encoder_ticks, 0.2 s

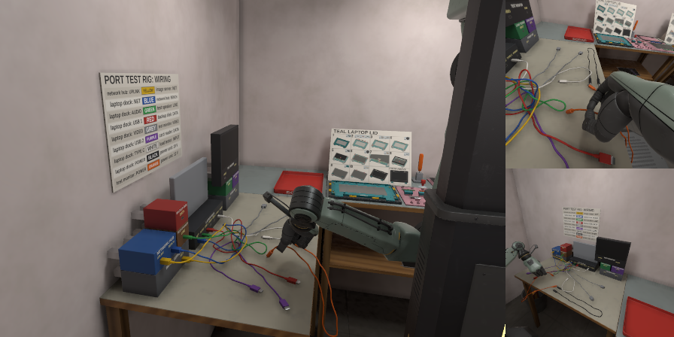R joints -105 1 113 -45 -111 117, 130 427 56, 12 41 -90, 93 -36 -4, 0, tips 23 46 129, 25 63 131, 8 54 76, -14 51 67. Torso joints 648. Base. Camera -743 310 545, 94 23 -27, 24 -97 1
850,2062,3332,1531,781,3381,0,23,46,129,25,63,131,8,54,76,-14,51,67,648,0,0,2048

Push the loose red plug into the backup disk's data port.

850,2062,3332,1531,781,3381,0,23,54,125,27,56,127,8,54,76,-14,51,68,648,0,0,2048
